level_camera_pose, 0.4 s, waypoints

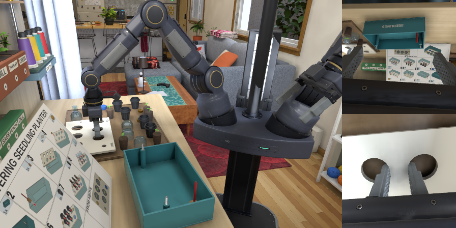R -284 470 858, 0 100 0, 31 0 -95, 27. L 319 240 586, -68 74 -5, 8 0 -100, 110. Base. Camera 1364, 1 41 91, 100 -2 0
R429617464500600500531500405027 L580560396432574495508500400110 B500500500

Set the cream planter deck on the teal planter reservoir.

R430599464500600500531500405001 L580560397
